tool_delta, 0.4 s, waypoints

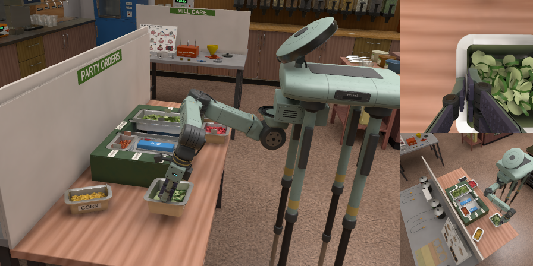R -84 699 1054, -34 94 5, 18 1 98, 2. Base. Camera 829, 2 40 92, 100 -5 0

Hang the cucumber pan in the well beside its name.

R569570428498500500498 B500500500
